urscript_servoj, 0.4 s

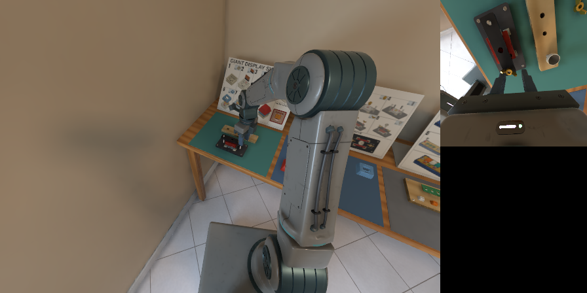R joints -5 27 11 106 -7 48 145, 530 115 71, -1 -1 -100, 82 -57 0, 35. Torso joints 449. Base. Camera 0 160 635, 64 8 -76, 13 -99 0
servoj([-0.0904, 0.4637, 0.1931, 1.8516, -0.1237, 0.8455, 2.5247])
rq_move(175)
set_torso([0.449])
set_base([0.000, 0.000, 0.0000])

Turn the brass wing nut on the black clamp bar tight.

servoj([-0.1003, 0.5448, 0.1972, 1.7119, -0.1331, 0.9075, 2.4749])
rq_move(174)
set_base([0.000, 0.000, 0.0010])
